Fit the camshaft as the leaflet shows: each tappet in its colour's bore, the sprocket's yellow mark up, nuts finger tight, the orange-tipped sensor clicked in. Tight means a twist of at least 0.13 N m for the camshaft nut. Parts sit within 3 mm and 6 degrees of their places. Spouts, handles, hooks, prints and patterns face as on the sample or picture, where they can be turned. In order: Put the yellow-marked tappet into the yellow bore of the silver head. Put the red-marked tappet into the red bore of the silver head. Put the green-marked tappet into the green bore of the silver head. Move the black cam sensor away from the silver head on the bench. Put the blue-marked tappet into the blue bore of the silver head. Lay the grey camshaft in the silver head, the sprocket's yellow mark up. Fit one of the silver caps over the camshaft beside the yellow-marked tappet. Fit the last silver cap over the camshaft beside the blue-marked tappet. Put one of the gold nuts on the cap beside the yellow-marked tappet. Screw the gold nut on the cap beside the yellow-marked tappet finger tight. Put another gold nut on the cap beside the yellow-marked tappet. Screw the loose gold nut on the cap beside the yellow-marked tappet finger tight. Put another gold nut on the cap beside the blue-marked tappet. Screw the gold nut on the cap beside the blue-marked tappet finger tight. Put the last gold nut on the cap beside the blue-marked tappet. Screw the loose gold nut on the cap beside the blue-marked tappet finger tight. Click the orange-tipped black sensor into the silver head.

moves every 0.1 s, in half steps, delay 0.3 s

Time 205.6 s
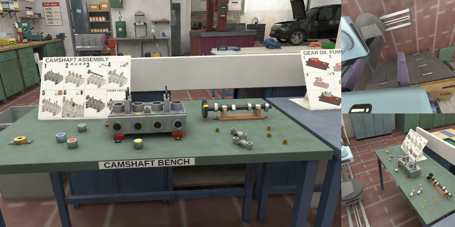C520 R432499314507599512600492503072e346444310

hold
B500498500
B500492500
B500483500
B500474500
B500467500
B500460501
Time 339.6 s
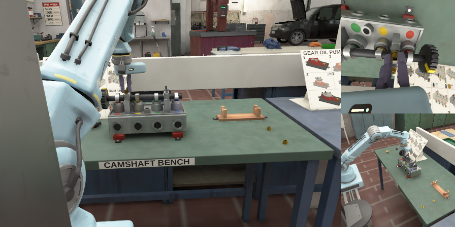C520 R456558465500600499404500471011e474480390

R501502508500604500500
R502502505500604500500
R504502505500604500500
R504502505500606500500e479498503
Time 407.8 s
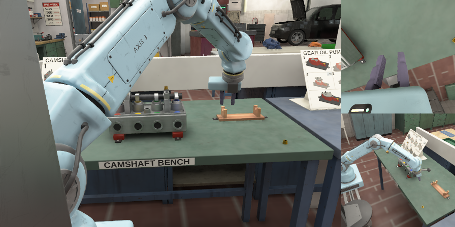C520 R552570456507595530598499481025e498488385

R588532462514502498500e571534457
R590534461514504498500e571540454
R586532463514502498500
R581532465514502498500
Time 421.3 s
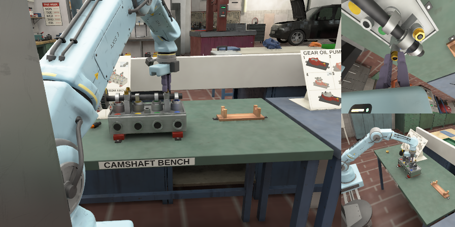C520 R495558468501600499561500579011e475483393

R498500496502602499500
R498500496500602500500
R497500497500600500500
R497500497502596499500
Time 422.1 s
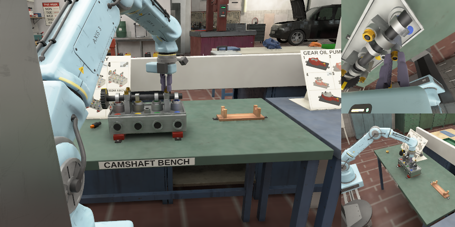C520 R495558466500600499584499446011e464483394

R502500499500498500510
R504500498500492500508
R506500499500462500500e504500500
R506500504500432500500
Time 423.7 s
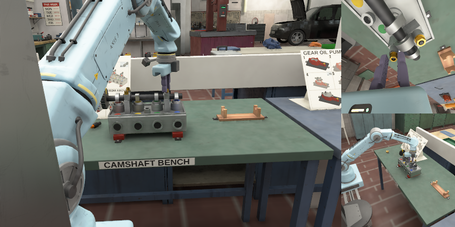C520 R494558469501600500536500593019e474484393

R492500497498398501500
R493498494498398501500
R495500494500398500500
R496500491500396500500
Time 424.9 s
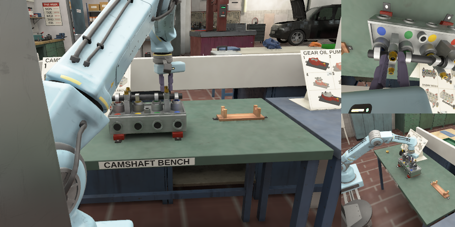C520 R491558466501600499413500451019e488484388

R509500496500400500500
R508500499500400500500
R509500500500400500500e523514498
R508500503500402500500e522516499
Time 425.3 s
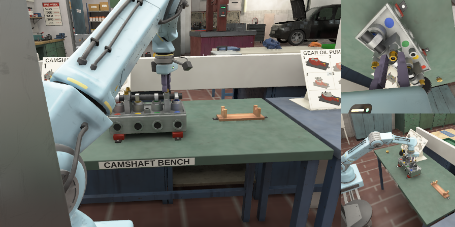C520 R493558465501600500473500404019e492485386

R508500503498402501500
R506500504498402501500e534532502
R506500504500416500500e547540501
R505502502500454500500
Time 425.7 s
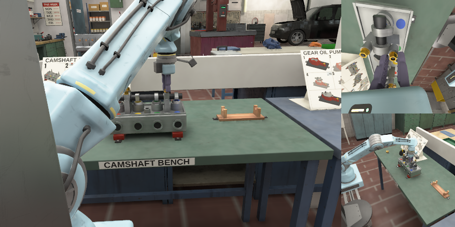C520 R494558465501600500546499411019e497488386

R499500503
hold
hold
R496500502500502500487
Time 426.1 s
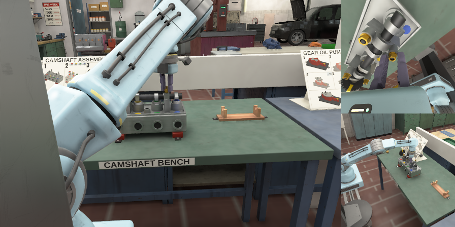C520 R495558466501600499582499443019e503493386

R495500502500508500500
R495502502500542500500
R497502499500578500500e482484499
R497502497500594500500
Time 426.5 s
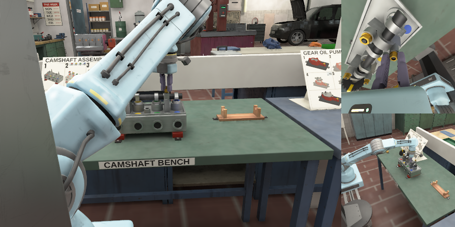C520 R495558466501600499581499442013e503494386

R497502499502598499500
R496502500502600499500
R496502500500600500500
R496502502500598500500e488494503
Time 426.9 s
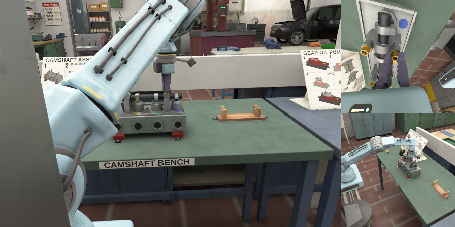C520 R494558466500600499537499407011e500491386

R496502502499598498500
R497502503500600500500
R497502503500600500500
R497502503499602498500e485496505
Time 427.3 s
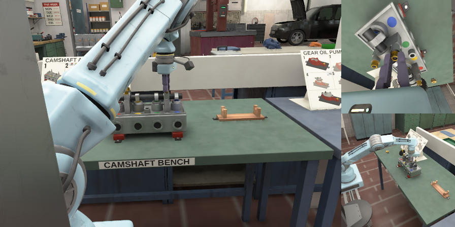C520 R493558466500600500463500407011e497489386

R498502505499602498500
R498502505500602500500
R500502504500604500500
R501502506500604500500
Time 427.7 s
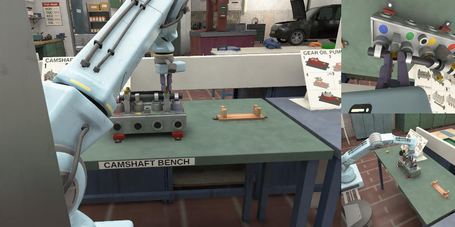C520 R492558466500600500409500459011e493487387

R502502505500602500500e485498507
R502502505500602500500
R502502505500602500500
R503502503500602500500
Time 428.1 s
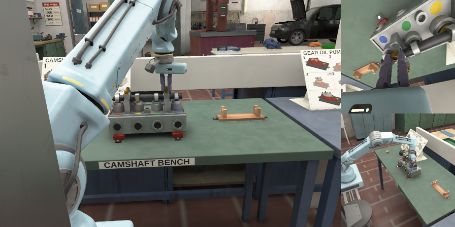C520 R492558468501600500406501535011e489486389

R503502503500604500500
R505502502500602500500e486500504
R504502500500602500500
R504502500500602500500
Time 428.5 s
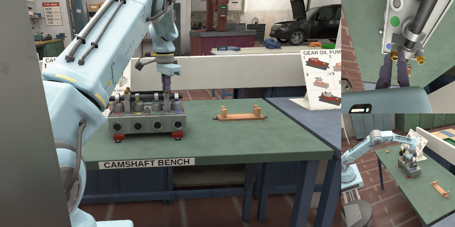C520 R493558468501600499458501591011e485485390

R504502498502604499500
R504502498502604499500
R504502498500602500500e486496502
R503502497500602500500
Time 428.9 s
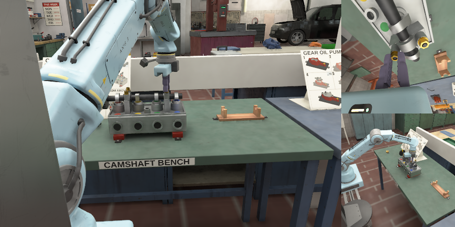C520 R494558468501600499535501594011e481485391

R501502497500602500500
R500502496500602500500
R498502496502602499500
R498502496502604499500e478496501
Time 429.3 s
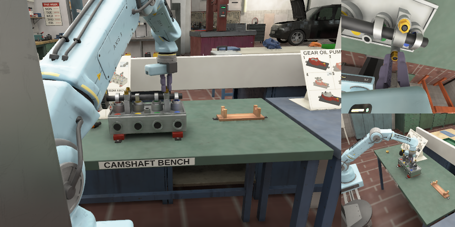C520 R495558468501600499591500542011e477483392

R498502496500602500500
R497502497500576500500
R498502501502534499500
R498502501500508500500
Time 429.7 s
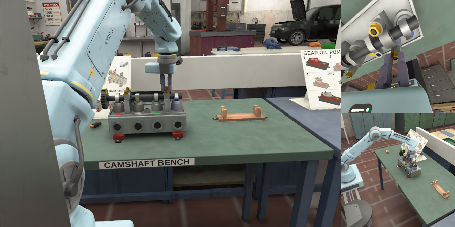C520 R495558466500600499594499466011e472482392

R498502501500500500500
R498502501500498500510
R500502500500498500508
R504502498
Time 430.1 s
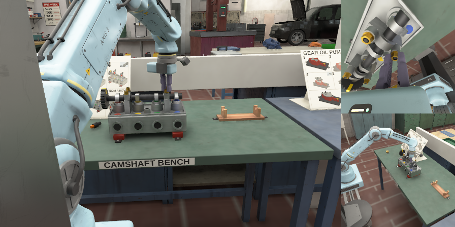C520 R495558466500600499582499443011e469482393

R504502500500478500500e493500503
R505500502500444500500
R502500505500422500500
R505498506500408500500
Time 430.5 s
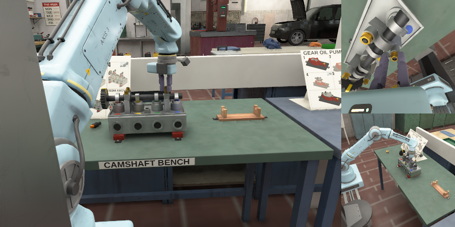C520 R495558466500600499584499446020e469482393

R500498509500400500500
R500500509500398500500
R497500508500398500500
R496500506500396500500
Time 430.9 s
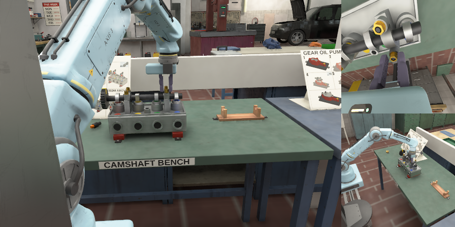C520 R496558467500600499600500505020e471483393

R494502505500396500500e525508497
R494502505500398500500e525508497
R493500503500398500500e521506497
R492498501499396498500e519504498
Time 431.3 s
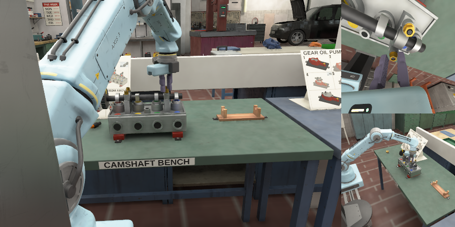C520 R495558469501600500568500574020e476484393

R492500501499396498500
R493500499500398500500
R492500497498398501500
R493500494500398500500
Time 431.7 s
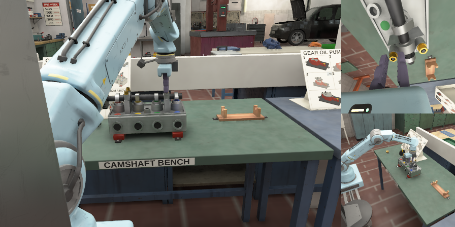C520 R493558469501600500495500600020e481485392

R493502494500396500500
R497500493500396500500
R497500493500398500500e523502492
R499500492500398500500e524502491
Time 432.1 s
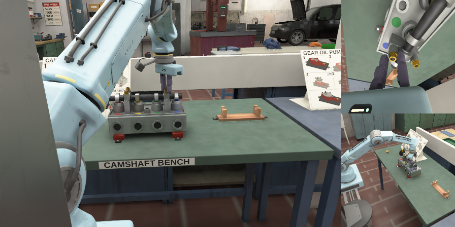C520 R492558469500600500426500568020e484485391

R500500491500396500500e523502492
R500500491500396500500e522502490
R503500492500398500500e522504490
R504500494500398500500
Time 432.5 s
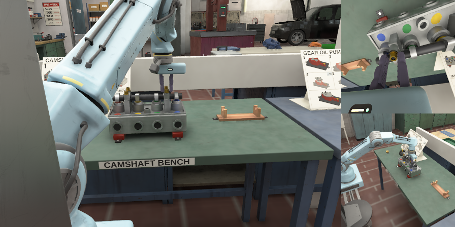C520 R491558467500600499400500496020e489485389

R506500493500398500500
R506500495500400500500
R509500496500400500500
R508500499500402500500e523512496
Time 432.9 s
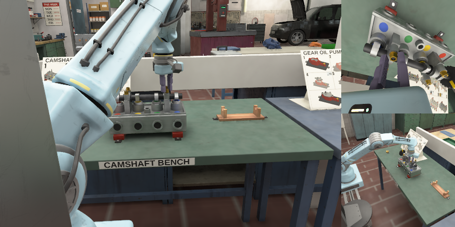C520 R492558465500600499432500426020e493486387

R508500499500402500500
R509500500500402500500
R508500503500400500500
R506500504500400500500e532530503
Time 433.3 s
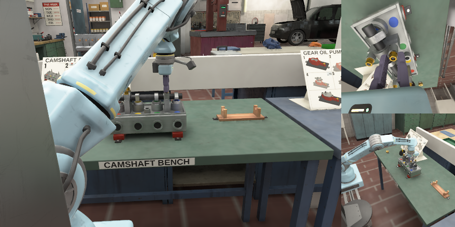C520 R493558465500600499501499400020e497488386

R507502506500402500500e547548503
R507500506500434500500e534538502
R501500502500474500500
hold
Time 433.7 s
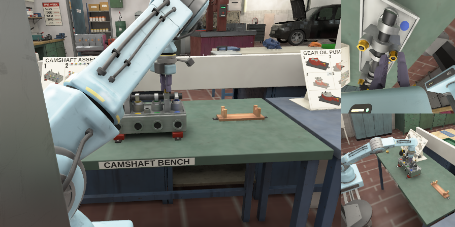C520 R495558465501600500570499428020e502492386

hold
R499500503500500500487
R495500502500506500500
R492500501500542500500e475478503
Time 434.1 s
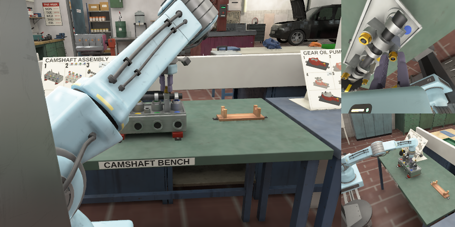C520 R495558466500600500583499444020e506496386

R495500498500578500500e466468502
R495500498500596500500e465468501
R495500498500598500500
R496500500500598500500
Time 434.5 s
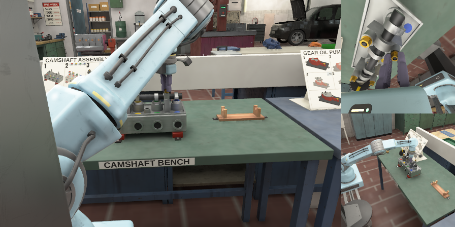C520 R494558466500600500569499428012e504495386

R496500500500598500500
R494500501500598500500
R495500502500598500500
R495500502500600500500
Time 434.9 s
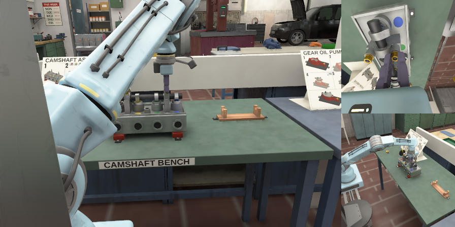C520 R493558466500600500502500400011e498489386

R495500504500602500500
R495500504500602500500e484496507
R496500506500602500500
R498500505500602500500
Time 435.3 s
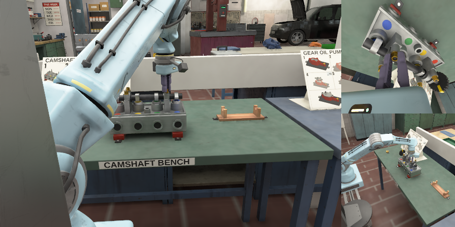C520 R492558466500600500433500426011e494487387

R499500507500602500500
R501500506500604500500
R501500506500602500500e485500507
R502500505500602500500
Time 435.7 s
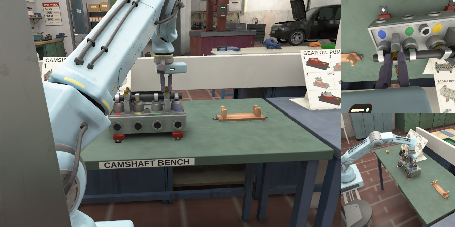C520 R492558467500600500400500494011e490486388

R502500505500604500500
R504500505500604500500
R503500503500602500500
R503500503500602500500
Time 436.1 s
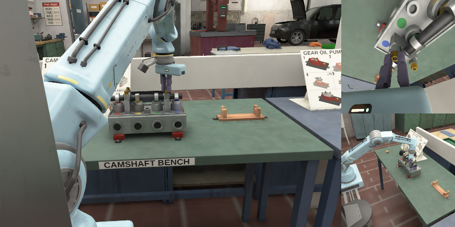C520 R492559468501600499419501558011e486485390

R505500502500604500500e486498504
R504500500500604500500
R504500500500602500500
R504500498500602500500
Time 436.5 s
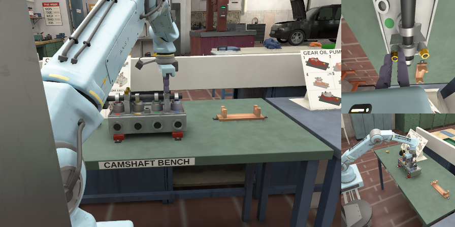C520 R493559468501600499493501600011e481485391

R504500498502602499500
R503500497502602499500
R501500497500604500500e483496501
R500500496500602500500
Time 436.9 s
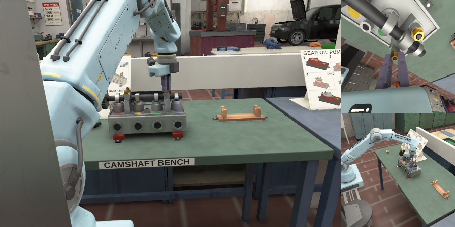C520 R494559468500600499566501575011e477484392

R500500496500604500500
R498500496502602499500
R497502497502602499500
R497502497500576500500
